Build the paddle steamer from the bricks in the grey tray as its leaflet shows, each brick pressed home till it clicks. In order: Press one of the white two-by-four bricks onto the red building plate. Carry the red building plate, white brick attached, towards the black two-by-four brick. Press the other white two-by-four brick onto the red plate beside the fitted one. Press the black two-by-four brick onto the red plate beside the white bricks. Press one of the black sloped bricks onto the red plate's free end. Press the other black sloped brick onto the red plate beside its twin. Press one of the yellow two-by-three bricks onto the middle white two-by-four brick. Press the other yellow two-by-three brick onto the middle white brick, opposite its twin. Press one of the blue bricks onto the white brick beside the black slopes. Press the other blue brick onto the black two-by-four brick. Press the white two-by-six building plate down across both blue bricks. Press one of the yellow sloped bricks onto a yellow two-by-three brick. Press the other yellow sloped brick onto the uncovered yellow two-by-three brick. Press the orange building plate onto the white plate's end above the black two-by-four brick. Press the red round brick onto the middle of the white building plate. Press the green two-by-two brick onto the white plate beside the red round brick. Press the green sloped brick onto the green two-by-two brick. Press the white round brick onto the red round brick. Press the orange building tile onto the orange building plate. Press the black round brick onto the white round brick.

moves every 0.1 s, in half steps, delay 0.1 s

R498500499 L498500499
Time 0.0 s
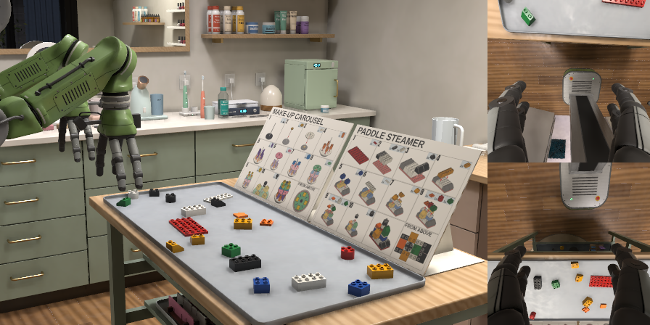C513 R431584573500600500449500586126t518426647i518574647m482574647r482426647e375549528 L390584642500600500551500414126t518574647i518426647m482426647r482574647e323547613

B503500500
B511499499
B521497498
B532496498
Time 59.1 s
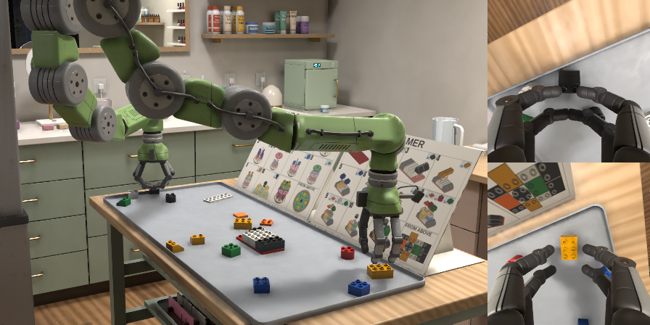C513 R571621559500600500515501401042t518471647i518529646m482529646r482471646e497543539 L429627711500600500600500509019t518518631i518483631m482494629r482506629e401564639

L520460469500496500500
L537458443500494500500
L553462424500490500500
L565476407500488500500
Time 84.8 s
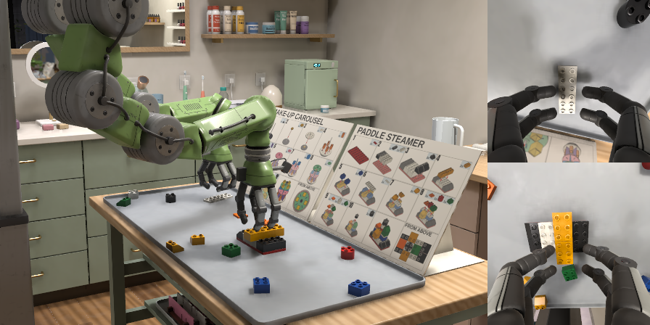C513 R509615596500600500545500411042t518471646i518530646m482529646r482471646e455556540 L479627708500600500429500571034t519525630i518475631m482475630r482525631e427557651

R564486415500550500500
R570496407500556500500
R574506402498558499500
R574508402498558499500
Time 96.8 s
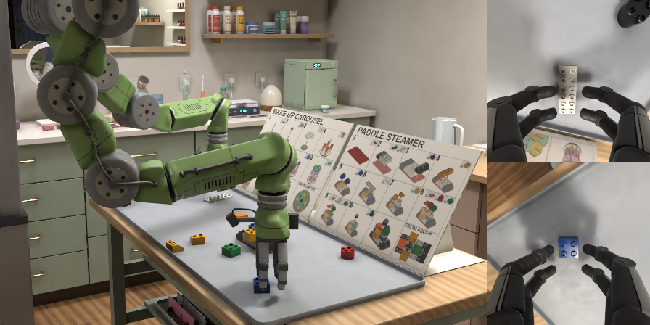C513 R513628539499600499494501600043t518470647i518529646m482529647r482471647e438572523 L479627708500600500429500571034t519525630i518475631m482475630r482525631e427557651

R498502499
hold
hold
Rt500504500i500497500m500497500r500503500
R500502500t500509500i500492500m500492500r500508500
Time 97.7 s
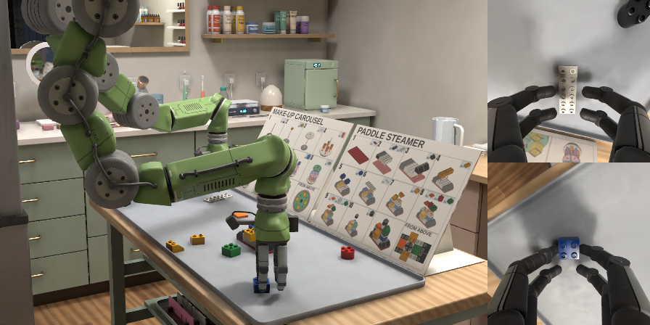C513 R513629540500600499494501600027t518479647i518522646m482516645r482484645e438572523 L479627708500600500429500571034t519525630i518475631m482475630r482525631e427557651

Rt500535480i500453470m500459472r500541472
Rm500472480r500529480
Rt500535480i500452469m500471480r500530480
R498498499
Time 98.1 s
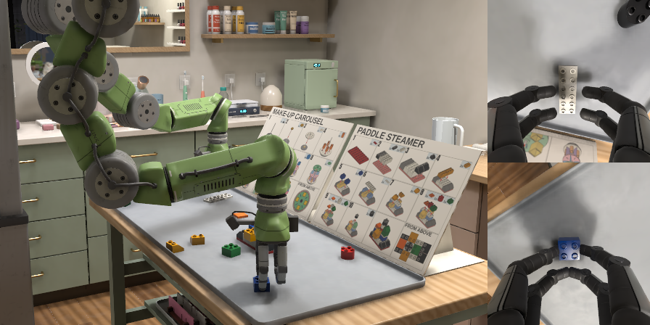C513 R513629540500600499494501600024t518481645i518521645m482505639r482495640e438572523 L479627708500600500429500571034t519525630i518475631m482475630r482525631e427557651

R498492499
R499486502501502498500
R501474515500512500500
R502460535500522500500
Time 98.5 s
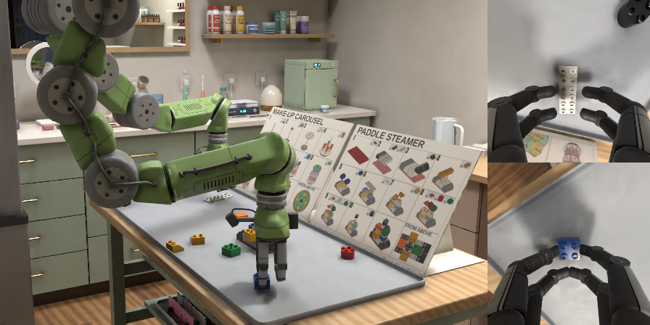C513 R513626541500600499498501600024t518481645i518521645m482505640r482496640e438572523 L479627708500600500429500571034t519525630i518475631m482475630r482525631e427557651

R506450562500538500500
R508450585502552501500
R510462602502562501500
R510480613502570501500
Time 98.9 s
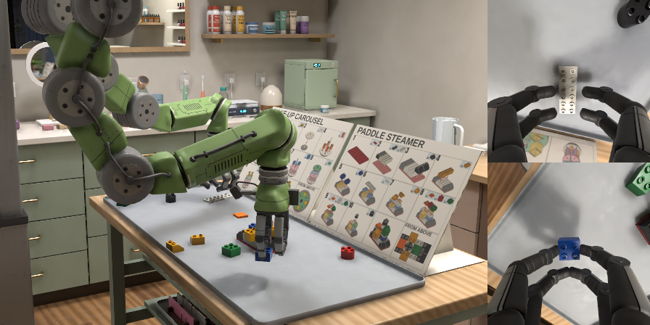C513 R515616558500600499533501595024t518481645i518521645m482505640r482496640e446571527 L479627708500600500429500571034t519525630i518475631m482475630r482525631e427557651

R512492620500574500500t501534481i500452470m500471480r500528480
R511496618502572501500
R508496602502562501500
R507498582503552499500
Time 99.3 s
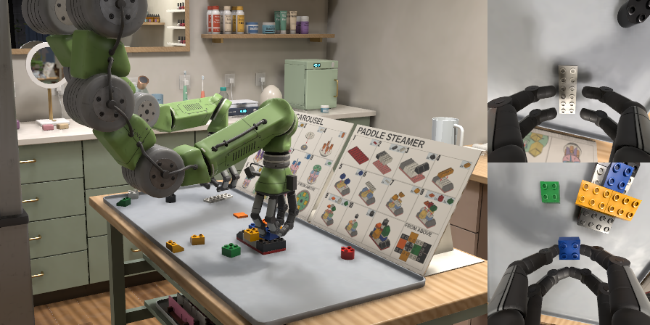C513 R517615582499600499575501567024t519481645i518521646m482505640r482496640e457570538 L479627708500600500429500571034t519525630i518475631m482475630r482525631e427558651

R504500557503538499500
R502500535503524499500
R501500515
R501498503502502501500
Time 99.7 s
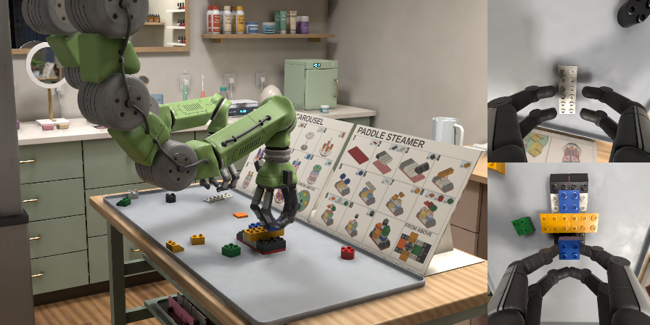C513 R518615592500600499586500551024t519481645i518521645m482505640r482496640e460570542 L479627708500600500429500571034t519525630i518475631m482475630r482525631e427558651

hold
hold
R498504495500498500500
R498508495500496500500
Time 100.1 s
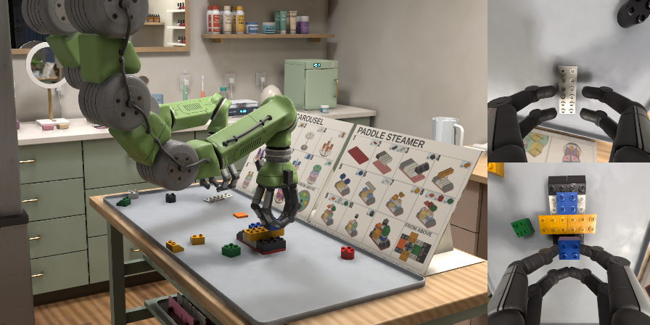C513 R518616592499600499586501551024t519481645i518521645m482505640r482496640e461569543 L479627708500600500429500571034t519525630i518475631m482475630r482525631e427558651

R500516496
R500522496
R498520499
R497514501
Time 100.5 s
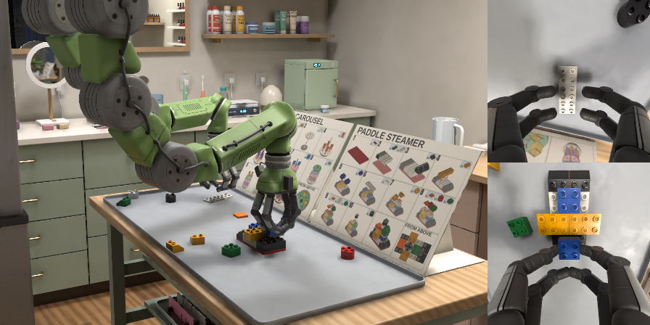C513 R518620591499600499585501552024t519481645i518521645m482505640r482496640e460570542 L479627708500600500429500571034t519525630i518475631m482475630r482525631e427558651

R497508501
R496506499t499534482i501452470m500471481
R498506499
R498506499
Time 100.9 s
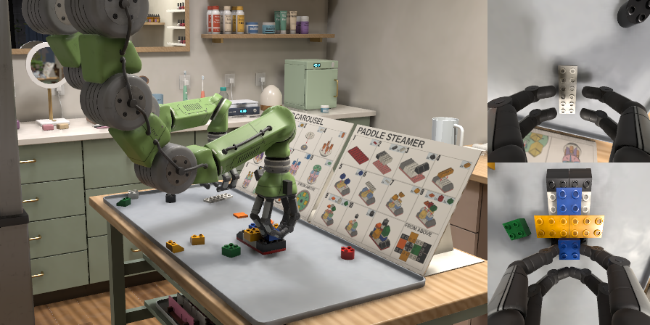C513 R518622592499600499585501552024t518481646i518521646m482505640r482496640e460571542 L479627708500600500429500571034t519525630i518475631m482475630r482525631e427558651

Rt500533482i501453470
Ri501453471r500528481
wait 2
R499502497t500532483i501453472m500472481r500527481
R499506497i501454472
R499512497
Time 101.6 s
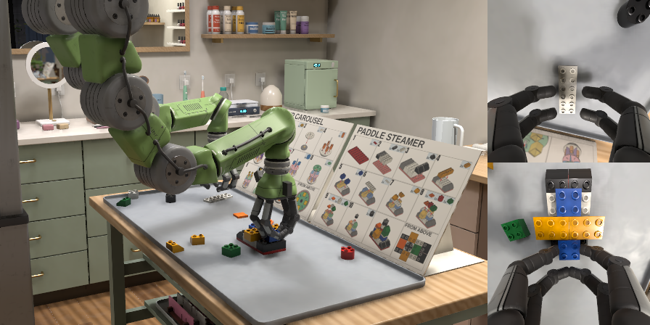C513 R518622592499600500585501552024t518481645i518521645m482505640r482495640e460571542 L479627708500600500429500571034t519525630i518475631m482475630r482525631e427558651

R499516497i501453471 L499500497
R499518497i501453471 L501506498
R499516497i501454472 L503514497500498500500
Rt500533483i501453472r500528481 L503520497
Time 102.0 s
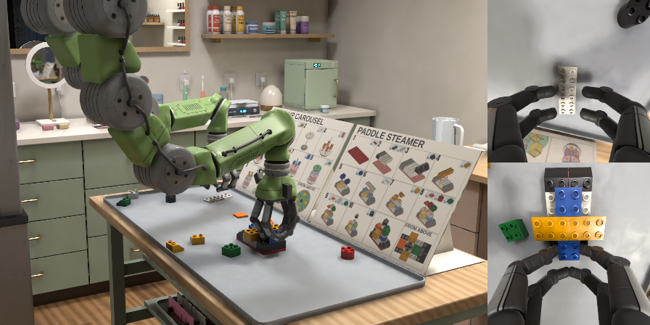C513 R518623592500600500585500552024t518481645i518521645m482505640r482495640e460571542 L479628708500600500429500570034t519525630i518475631m482475630r482525631e428557651

Rt500534482 L503520499
R499510497 L502514501
R499504497 L501510498
L501504498
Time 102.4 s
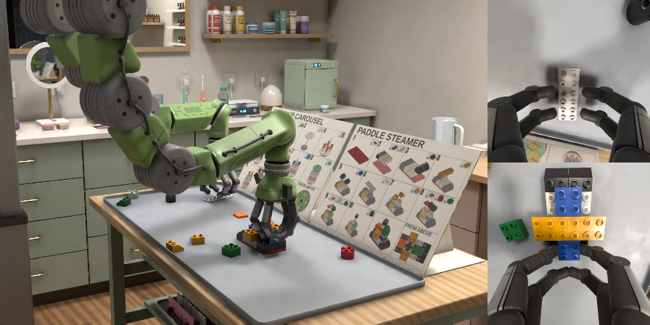C513 R518623592499600501585500552024t518481646i518521645m482505640r482496640e460571542 L479632708500600500429500570034t519525630i518475631m482475630r482525631e428557651

hold
hold
R499504497t500526488i500463482m500478487r500522487 L501502498t500498500i500503500m500503500r500497500
R499502497t500509497i500486496m500492496r500508496 L501506498t500496500i500505500m500505500r500495500
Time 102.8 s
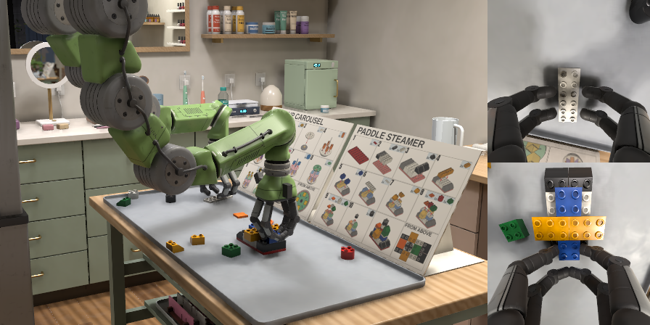C513 R518623592499600500585500552024t518481646i518521645m482505641r482495641e460571542 L479633708500600500429500570033t519525630i518476631m482476630r482524631e428557651

Rt500499500i500499500m500500501r500500501 Lt500496500i500505500r500495500
R499500497t500499500i500501500m500501500r500499500 Lt500497500i500505500m500505500r500495500
R499496497t500499500i500501500m500501500r500499500 Lt500497500i500505500m500505500r500495500
R499486497t500499500i500502500m500501499r500499499 Li500505500m500505500r500495500
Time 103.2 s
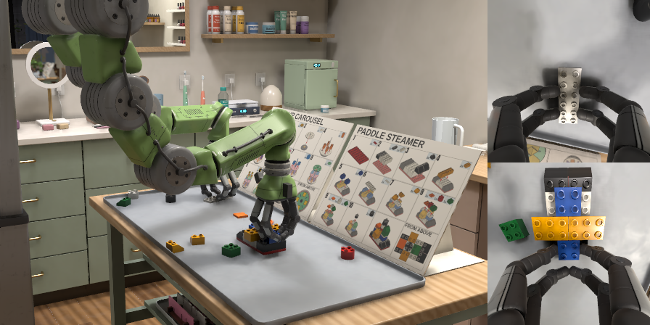C513 R518623592499600500585501552030t518478646i518524646m482507642r482493642e460571542 L480633708500600500429500570022t519520631i518482631m482482630r482518631e428557651

R499474497t500495500i500505500m500508501r500492501 Lt500497500i500505500m500505500r500495500
R498466495501498498500t500491500i500508500m500516503r500483503 Lt500496500i500500499m500499500r500500499
R500468483500494500500t500494500i500506500m500517504r500482504 Lt500496500i500499499m500500499r500500499
R503474465500488500500t500498500i500502500m500513503r500486503 Lt500498498i500506497m500506497r500494497
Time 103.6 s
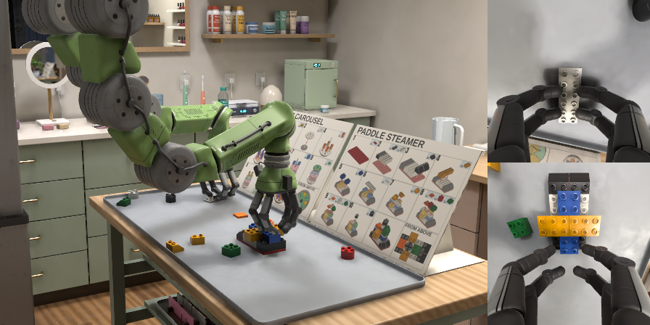C513 R518617591500600500584500554044t518470646i518530646m482520644r482479644e460570542 L480633708500600500429500570018t519517631i518483631m482482631r482518631e428557651

R508478439500480500500i500499500m500508502r500492502 Lt500497497i500512495m500511495r500490496
R511480414500472500500e485490466 L499498497r500489495e503500503
R513486398500466500500m500503501r500498501 Lt500496497e504496501
R513496387497464501500 Lt500495497
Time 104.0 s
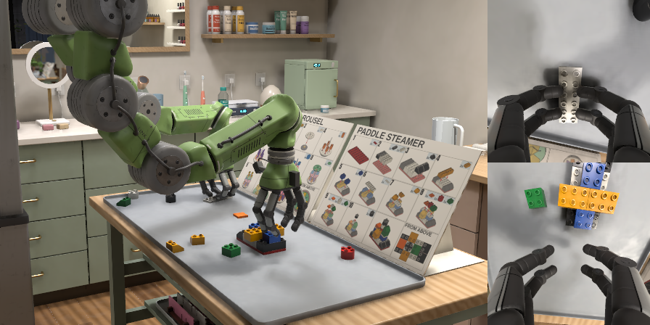C513 R520613577500600501575500566043t518471646i518530646m482528646r482472646e458570537 L480633708500600500429500570017t519518631i518484631m482483631r482518631e428557651

R515504382497462501500r500499500
R514508385498462499500 Lm500511495r500488494
R513510400498466499500 L498492499
R510510418498472499500 L498484499r500487494
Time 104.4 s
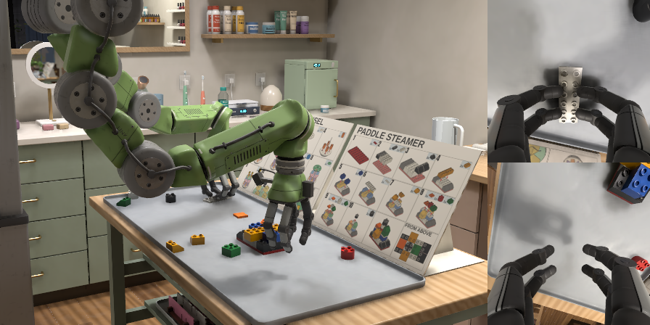C513 R523614551500600500552500586042t518471646i518529646m482529647r482471646e452569528 L479633708500600500429500570017t519518630i518484631m482483631r482518631e428557651

R508510441498480499500 L499482497t500494497i500511495
R504506461498486499500 L500482496500502500500m500512494
R501502481 L505474481500510500500r500486493
L510466463500518500500
